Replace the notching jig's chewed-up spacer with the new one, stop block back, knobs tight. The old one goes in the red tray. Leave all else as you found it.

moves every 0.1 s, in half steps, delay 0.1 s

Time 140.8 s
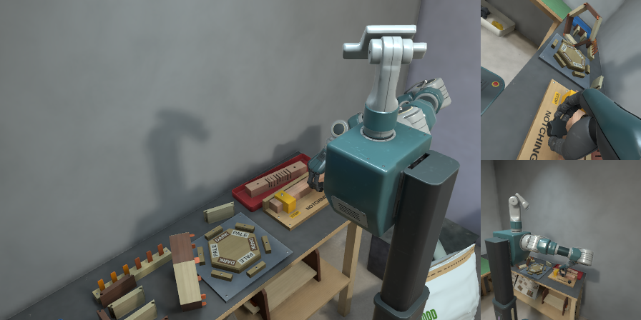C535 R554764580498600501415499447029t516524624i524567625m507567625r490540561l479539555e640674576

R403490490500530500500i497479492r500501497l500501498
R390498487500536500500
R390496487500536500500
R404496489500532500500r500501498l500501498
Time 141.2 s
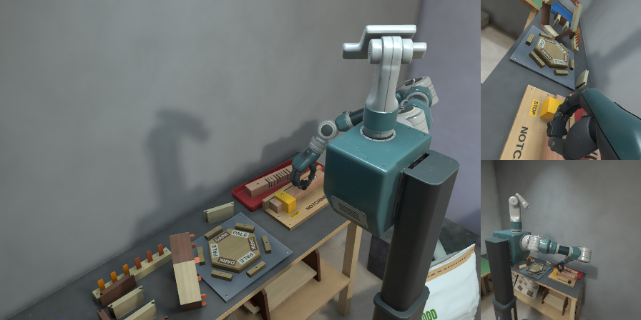C535 R532762579499600501405499469029t515524624i523567625m507567625r490541558l479541553e626677581

R423498490500526500500
R451508492501518502500
R475514494501510502500r499502499
R492512496
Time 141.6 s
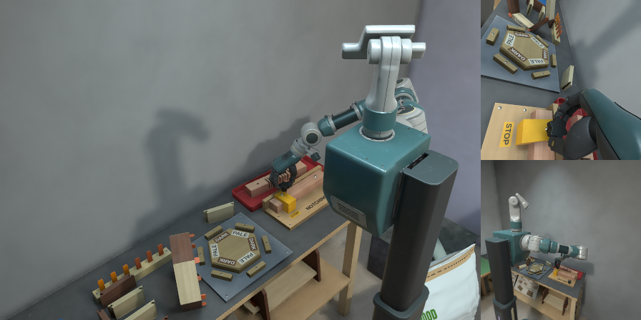C535 R520763578499600501402499482029t515524624i523567625m507567625r490542556l478541551e617680583

R498504497500502500500
hold
hold
R496502495
R494506495
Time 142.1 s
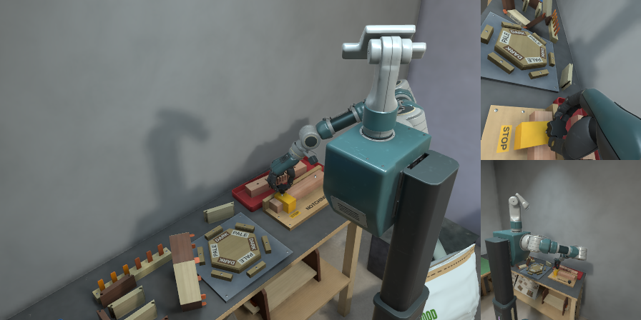C535 R520764578499600501401499483029t515524624i523567625m507567625r490543556l478541551e617680583

R494508495
R498506497
R499506496
R502508496500504500500
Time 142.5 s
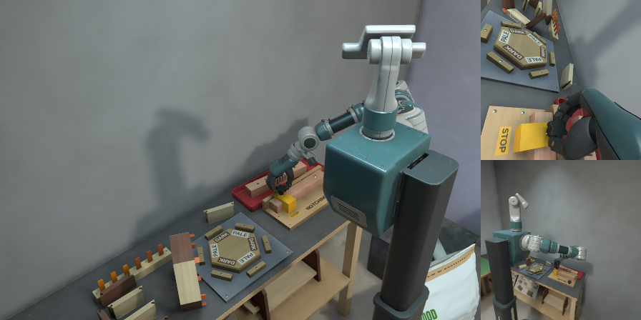C535 R519765578498600501401499483028t515524624i523567625m507567625r490543556l478541551e616681584

R501510494499524498500e511520492
R502510496499546498500e524540482
R502510496500566500500e536568468
R503510498500578500500e530580460
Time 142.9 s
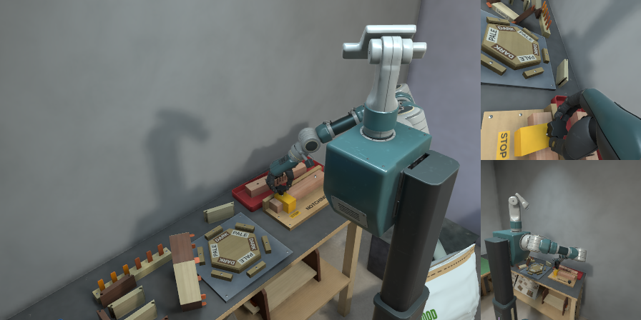C535 R519766578499600500400499504028t514524624i523567625m507567625r490543556l478541551e619688580

R504510499500590500500
R504508502502602499500
R504508502502610499500
R504508499502616499500e444576469
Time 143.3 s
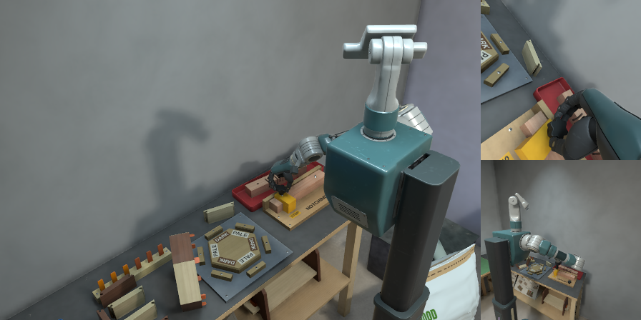C535 R519766578499600500423499564028t514524624i523567625m507567625r490543556l478541551e618703573

R504508499502610499500t507542481i498480493e433568470
R505508496502594499500e436558471
R505508496502570499500e449542476
R505508496502538499500
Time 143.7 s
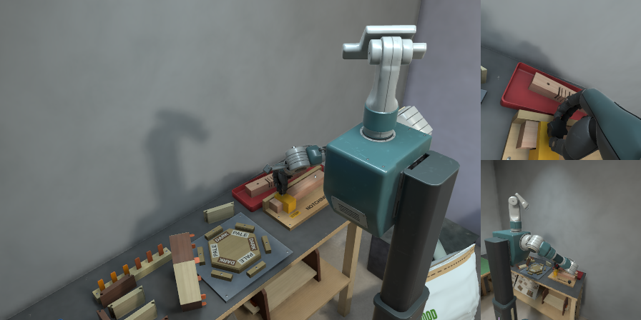C535 R520766579499600500487500599028t515524624i524567625m507567625r490543556l478541551e606715568

hold
hold
hold
R502504496
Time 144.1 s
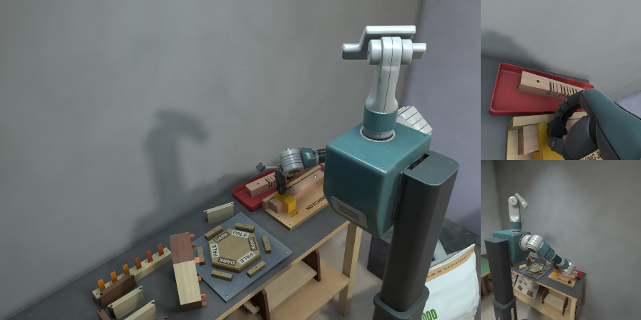C535 R520766579499600501493499600028t515524624i524567625m507567625r490543556l478541551e604716567

R502500496499496498500
R502498496499474498500
R502500496500448500500
R503498498500418500500
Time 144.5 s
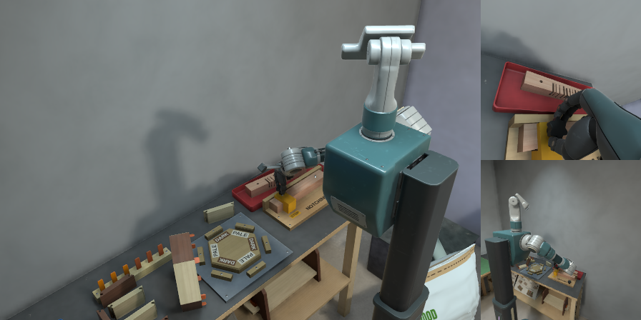C535 R520766578499600500475500597028t515524624i524567625m507567625r490543556l478541551e609713569

R503498498500398500500e573432530
R502498499500388500500
R500496497500388500500
R500494497500400500500
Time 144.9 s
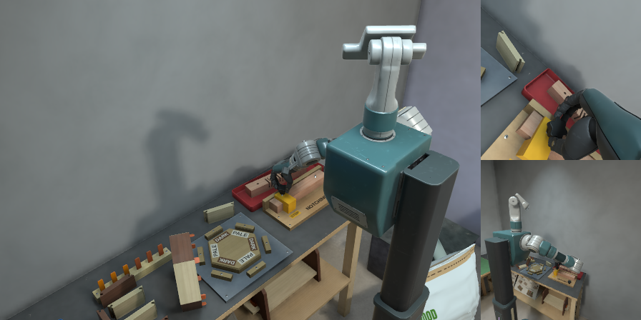C535 R520765578501600501411500546028t516524624i524567625m507567625r490543556l478541551e621699575

R499494498500416503500e507430530
R499494498500424503500
R500492500498430501500
R499492498498436501500
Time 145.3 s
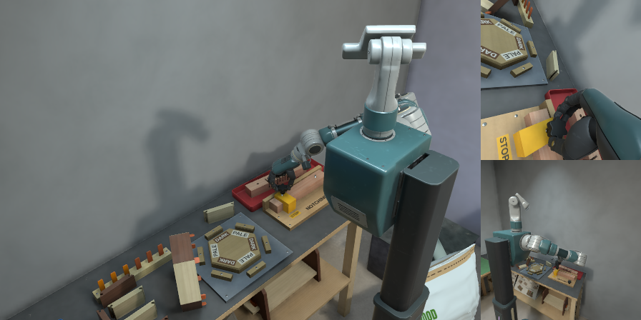C535 R520764578500600500400500495028t516524624i524567625m507567625r490543556l478541551e621687580

R497494500500460503500
hold
R501498494500496500500
hold
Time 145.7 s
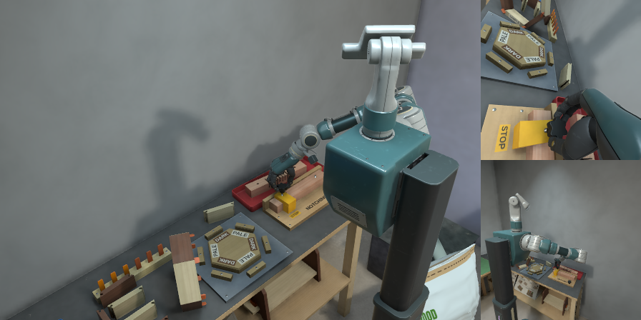C535 R520764578498600500402498483028t516524624i524567625m507567625r490543556l478541551e619685582

hold
R496502495t507542481m498479491
R494506492
R496508491500500497500
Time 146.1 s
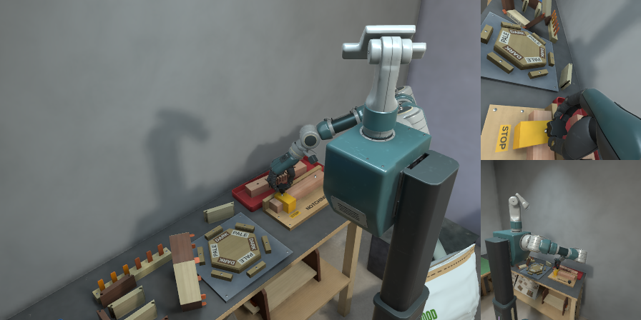C535 R519764578499600500402499483028t517524624i524567625m506567625r490543556l478541551e618685582

R498508494
R500506497
R504504499t502542481m499481491
R502502499
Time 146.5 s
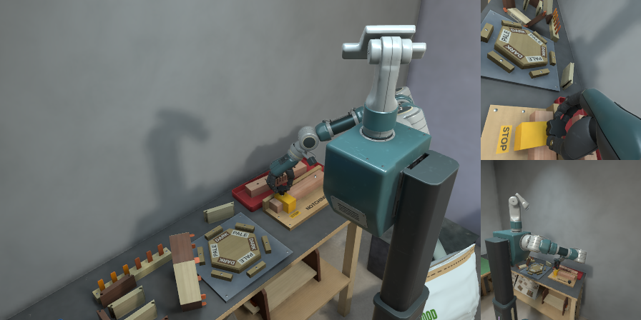C535 R520766578500600500402500483028t519524624i524568625m505566625r490543556l478541551e618686582

R497500500
R496498498
R495498496
R495500494
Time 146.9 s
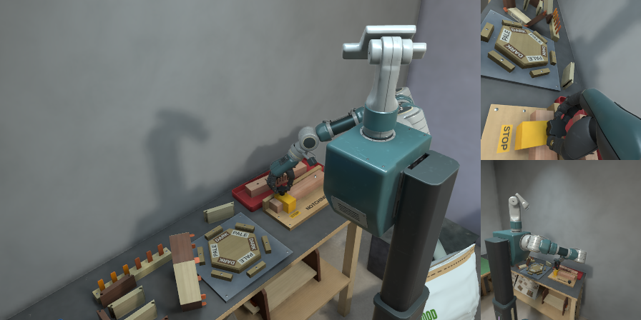C535 R519766578500600500401500483028t519523624i524568625m505566625r490543556l478541551e617686582

Rt501542481m501481492
R497500492
R500500493
R502500493
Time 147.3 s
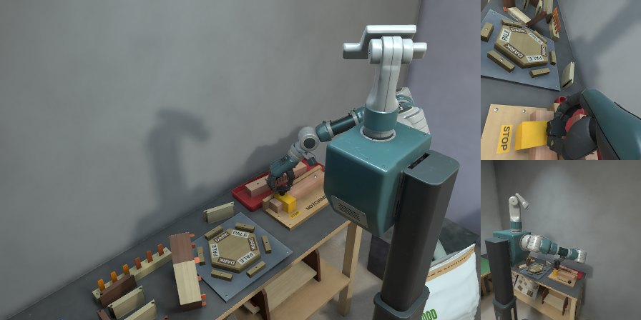C535 R519766578500600500401500483028t518523624i524567625m507566625r490543556l478541551e618686582

R504500495
R502500496t501542481
R500502497500500500500
hold
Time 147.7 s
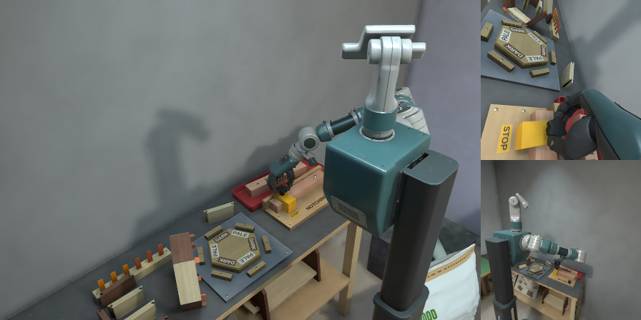C535 R519766578499600500401499483028t518524624i524568625m507566625r490543556l478541551e618686582

R498504494500504500500
R498504494500524500500e510520490
R498504494500550500500
R498504497502570499500e526564465
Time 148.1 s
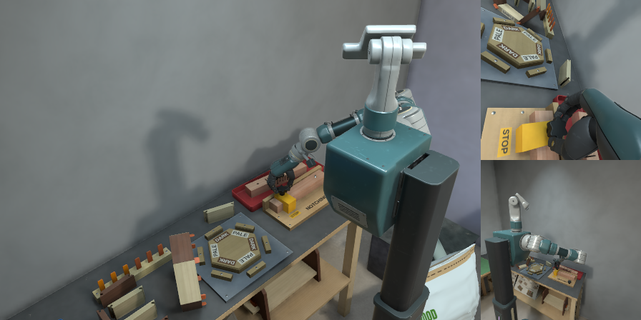C535 R520766578499600500400499506028t514523624i524566625m508567626r490543556l478541551e620689580

R499504498502582499500e521584454
R500504500500594500500
R498504501500604500500i497482494m498479491
R500502500502612499500
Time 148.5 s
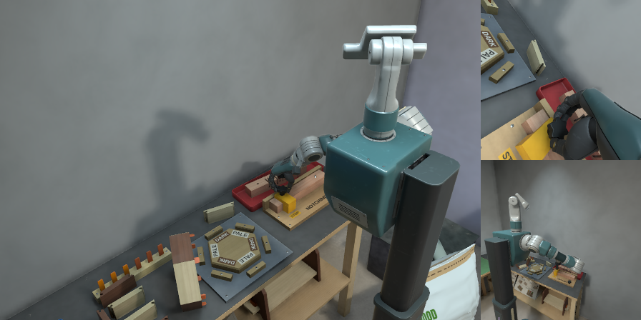C535 R520766578500600499419500559028t512523624i524566625m508567626r490543556l478541551e621705571

R501502502502616499500
R501502502502608499500t508543481i497482493e428570461
R502502499502590499500
R502502499502562499500
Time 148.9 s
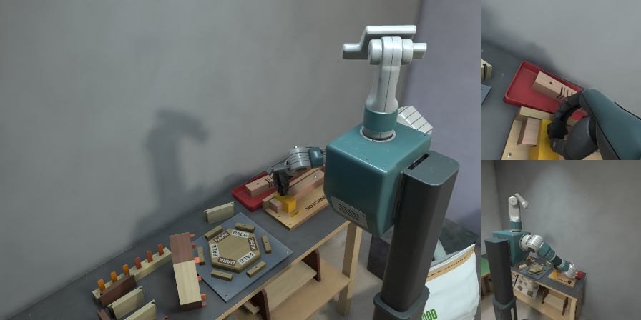C535 R520767578499600500485500599028t512523624i524566625m508567626r490543556l478541551e609719564

R502502499502532499500
Rt509543481m497478490
hold
hold
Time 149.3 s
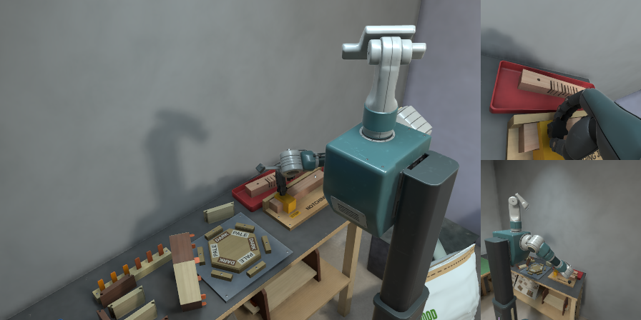C535 R520767578500600500493500600029t514523624i523567625m506567625r490543556l478541551e605721562

R497498500t504526493i499489497m500488496
R496496501t499503500i500498500m501499500
R489496506t498499500i501500500m501501500
R482496509t499499499i500501500m501502500
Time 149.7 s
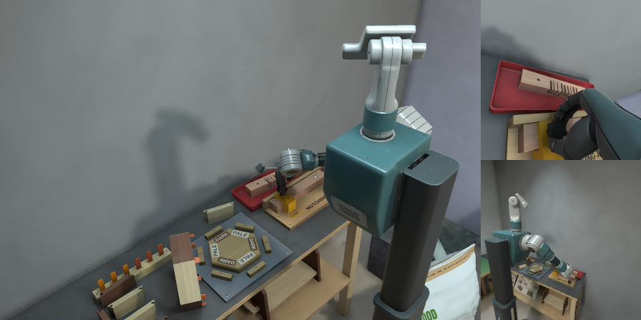C535 R520767579500600500493500600032t513520625i523567625m506567626r490543556l478541551e604721562

R475496516500494500500t500500499i500503500m501503500
R472498526500488500500t502501499i500504500m501504500
R476498538501486502500t503499500i500508500m500507500r500499502l500499502e494480519
R488498547501484502500t503500500i500510500m500509500r500498506l501498505
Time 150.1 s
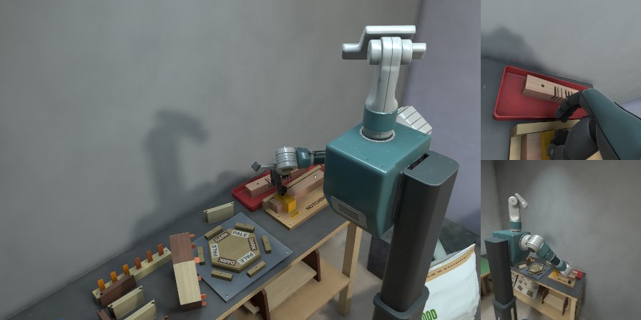C535 R515766583500600499486501599046t515511624i524571625m507572626r490543556l478541551e601720564

R506498545503482500500t501503500i500507500m499507500r500499504l500499504
R522498536502482499500t498505500r501497504
R536498518500480500500t493506500r500498504l500500502
R542500499500478500500t490503500
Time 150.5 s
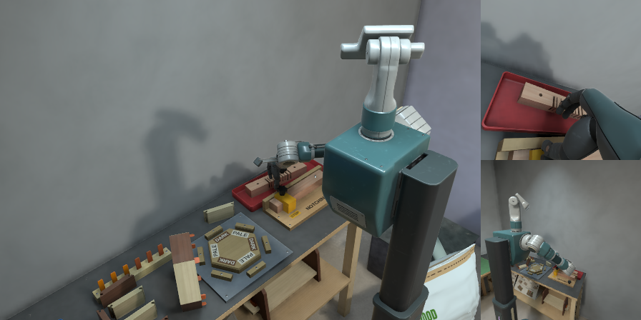C535 R518766591500600500473500596043t520521624i524578625m506579626r490539563l478540556e607715567

R538502474500476500500t490498500r500500502
R523502458500476500500t493494500r500501502l501500502
R500502450500476500500t496492500
R480500453500474500500t500491501
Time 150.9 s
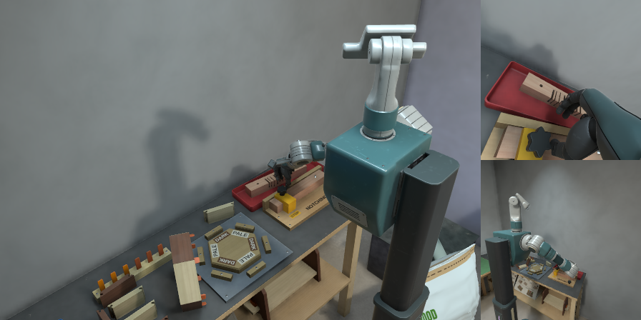C535 R522766584500600500457500590046t508518623i524578625m506579626r490540565l479540558e616713567

R461500462500474500500t502492501r500500501l500500501
R452500476500474500500t506495501
R450498497501474502500t508500501l500499501
R455498516501474502500t508504501e480486517
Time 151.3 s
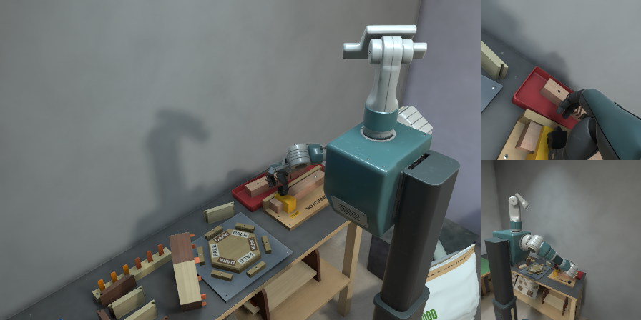C535 R513767580500600500441500581058t514505624i524578625m506579626r490540566l478539559e611714567

R471498532500472500500t506508500
R487498540500472500500t502511500
R509498536501472502500t498511499
R528498527501470502500t494508499
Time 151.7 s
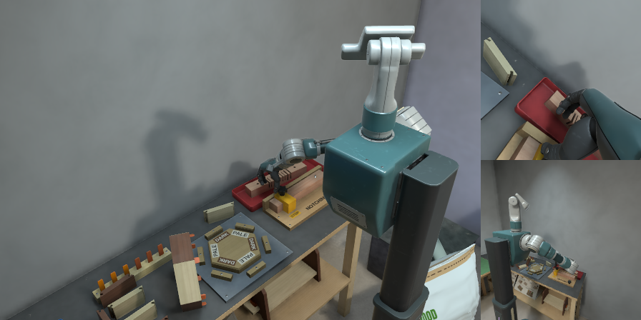C535 R510766586500600500426500567044t523519624i524578625m506579626r490540566l478539560e611709571

R540500507500468500500t492502500
R542502486500468500500t491496500
R532502463500468500500t493492501
R519502448500468500500t497489501
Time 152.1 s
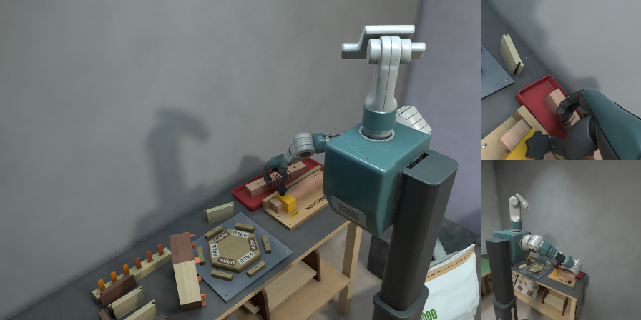C535 R518766584500600501413499550042t510521623i524578625m506579626r490540566l478539560e620704573

R495500444500468500500t501489501
R476500445498468501500t505492501
R460498460498468501500t507496501
R453500478500466500500t509502501
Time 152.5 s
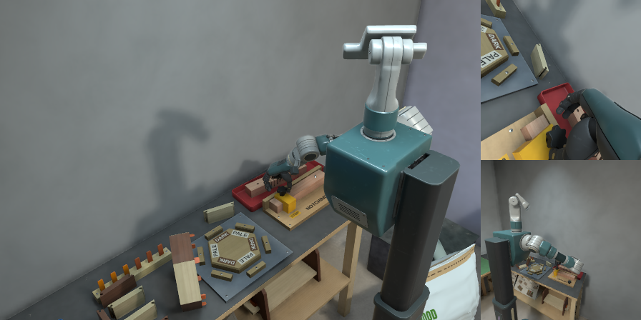C535 R513767575500600500404500529059t513505624i524578625m506579626r490540566l478539560e618703573

R453498500500466500500t507506501
R463498518500466500500t503510500
R483498530500468500500t499511500
R502498536501468502500t494509499e493464520
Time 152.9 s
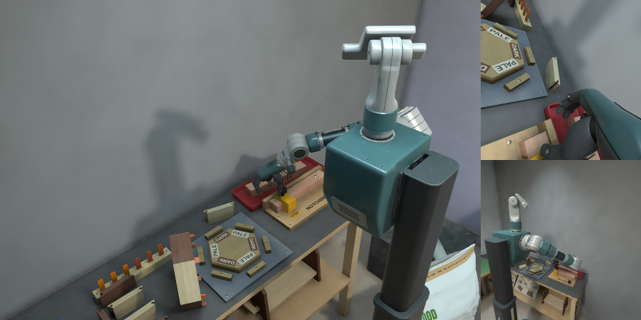C535 R507766577500600500400500508049t523515625i524578625m506579626r490540566l478539560e611701577

R524500532501466502500t492504500e509464516
R540500520500466500500t490498500
R548502497500466500500t492493501
R546502475500466500500t496488501
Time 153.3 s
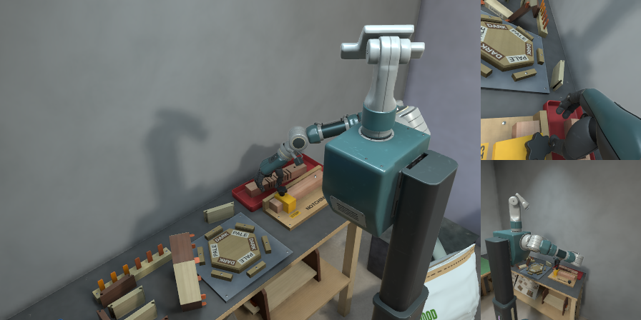C535 R513766581499600501402499482041t510523623i524578625m506579626r490540566l478539560e614695579

R535500456500466500500t500488501
R518500444499466498500t505490501
R497500442497466500500t508495501
R477500450498466501500t509500500
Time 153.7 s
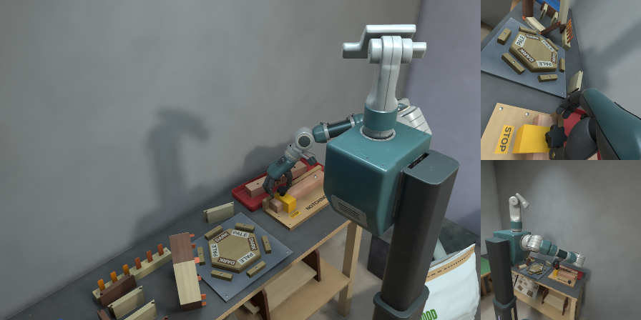C535 R517767571500600500409500459058t512505624i524578625m506579626r490540566l478539560e616694579

R464500469500468500500t507506500
R459500486500468500500t503510500
R463498508500468500500t499511500
R473498528501468502500t494510500
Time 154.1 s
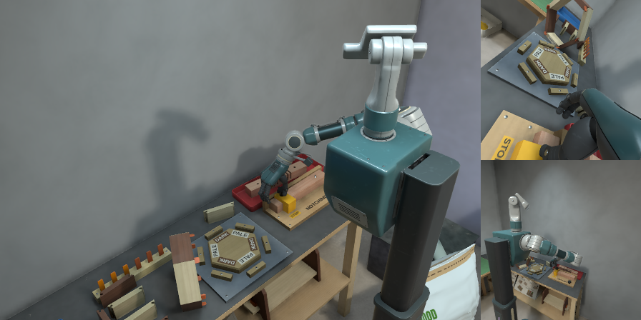C535 R509767569500600500420500440046t525517624i524578625m506579626r490540566l478539560e606697579

R494498539501468502500t492504500
R516500538500468500500t490498500
R536500528500468500500t491494500
R550502513500468500500t495490501
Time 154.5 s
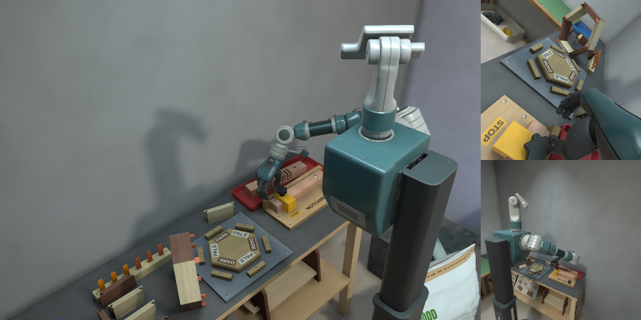C535 R512767576499600500435500424041t510523623i524578625m506579626r490540566l478539560e602697579

R554500492500470500500t499489501
R550500473499472498500t504490501e520492503
R532500456499472498500t507495501
R514500449499472498500t509500501
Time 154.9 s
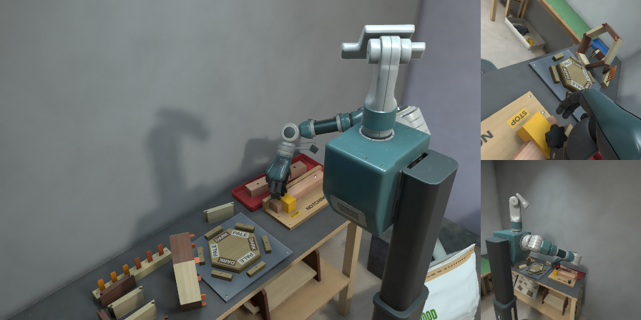C535 R521767572499600500449500414056t509507624i524578625m506579626r490540566l478539560e606696580

R491498452500472500500t508505501
R476498461500472500500t505509500
R464498479500474500500t500511500
R460498500498474501500t494511500
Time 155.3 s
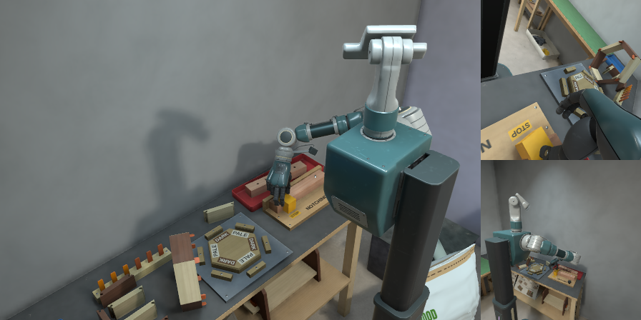C535 R517767564500600500468500405048t525516624i524578625m506579626r490540566l478539560e600698579

R466500521498476501500t492506500
R480500537500476500500t490500500
R505502544500476500500t491495500
R524500542500478500500t494491501
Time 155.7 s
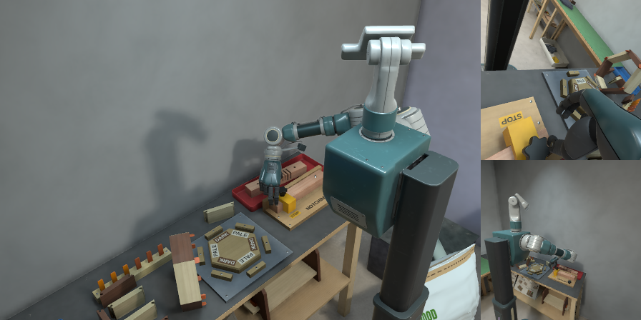C535 R513767570499600499483499401040t514524623i524578625m506579626r490540566l478539560e590698579

R540500527500480500500t498490501
R550498510502480499500t502490501
R552500489502482499500t505494501e529490506
R543500470500484500500t508499500e526492505
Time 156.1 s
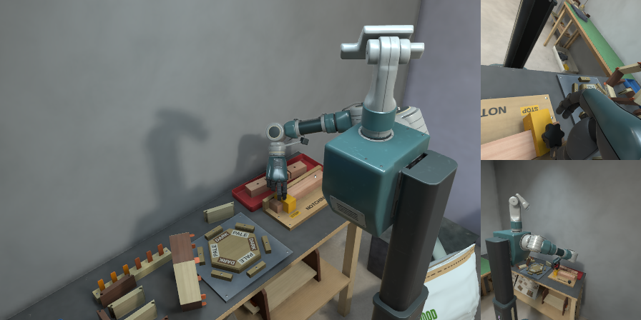C535 R523767573499600500498500400057t509507624i524578625m506579626r490540566l478539560e594696580

R523500458500484500500t509504500
R504500452499486498500t507508500
R489498458499490498500t503511500
R482498469t498513500
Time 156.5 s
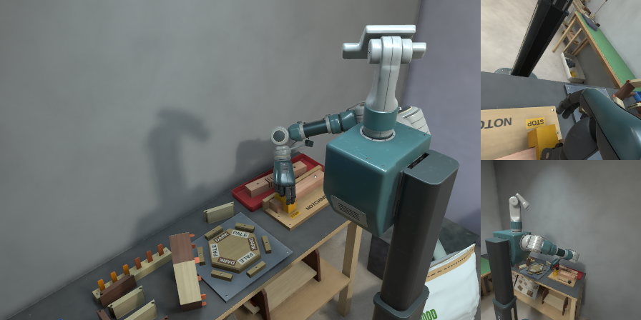C535 R525768566500600500506500400058t522506624i524578625m506579626r490540566l478539560e595696580

R488498471t494514500
R500498473t492513500
R518498501t491510499
R533498538t497499500
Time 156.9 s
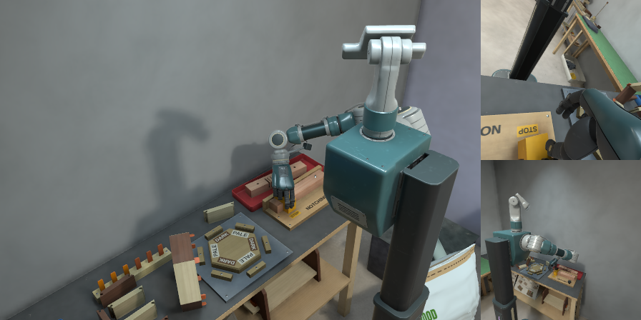C535 R525767563500600500507500400044t516520624i524578625m506579626r490540566l478539560e596697580

R522498559t499495500
R497500562
R462500549
R446502531
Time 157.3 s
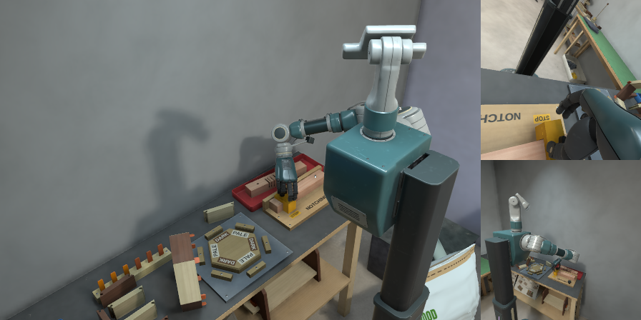C535 R523768576499600499507499400048t515515624i524578625m506579626r490540566l478539560e594696580

R460500513
R485498504
hold
hold
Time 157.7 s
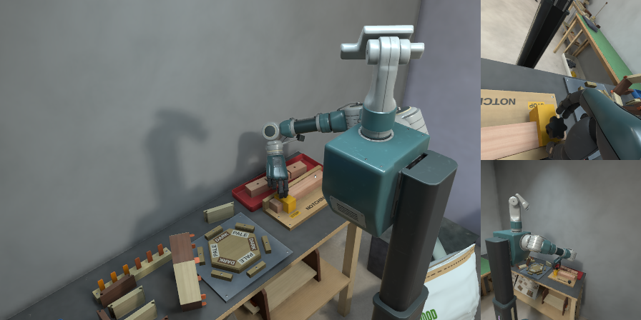C535 R520768577500600499507499400048t515515624i524578625m506579626r490540566l478539560e588697580

hold
hold
R500500497500478500500t500505500i500495500m500494499e480492500
R502500496501456502500
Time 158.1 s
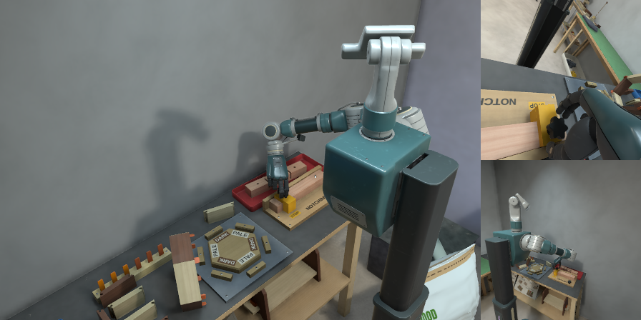C535 R520768577499600499516500401044t515517624i524576625m506576625r490540566l478539560e587696580

R499500496501446502500m500495500
R499500496503450500500t500504500i500496500m500496500
R500500497500468500500i500496500m500496500
R502500496500486500500t500503500i500496500m500495500
